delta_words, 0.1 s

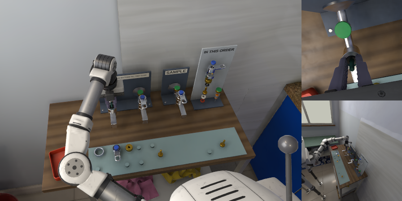R -140 820 667, 1 100 1, 98 -1 18, 16. Base. Camera 924, 2 76 64, 100 -3 0

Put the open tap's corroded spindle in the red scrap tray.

R down 6 near 1 close 16 B500500500
